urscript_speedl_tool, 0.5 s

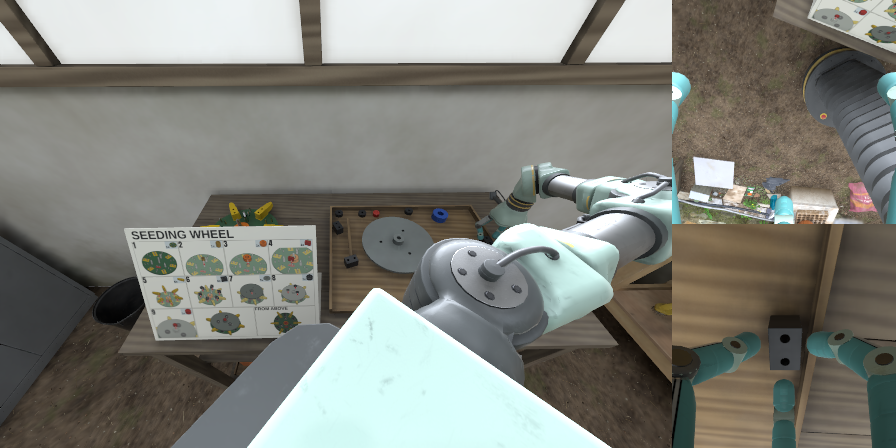R 519 575 484, 0 100 0, 91 0 -41, 41, tips 0 -29 147, 25 14 147, -25 14 147. L -486 238 77, 0 100 0, 64 0 77, 142, tips 0 82 147, 71 -41 147, -71 -41 147. Base. Head -50 46. Camera 1446, 0 72 69, 100 0 0

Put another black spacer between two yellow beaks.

speedl(in_tool([-0.004, -0.009, -0.001, 0.00, 0.00, 0.00]), a=5) # right
rq_move(200) # right
set_thumb([0.000, 0.007, -0.002]) # right
set_index([-0.009, -0.005, -0.003]) # right
set_middle([0.008, -0.005, -0.003]) # right
speedl(in_tool([0.000, 0.000, 0.000, 0.00, 0.00, 0.00]), a=5) # left
rq_move(0) # left
set_thumb([0.000, 0.000, 0.000]) # left
set_index([0.000, 0.000, 0.000]) # left
set_middle([0.000, 0.000, 0.000]) # left
set_base([0.000, 0.000, 0.000])
set_head([0.00, 0.00])
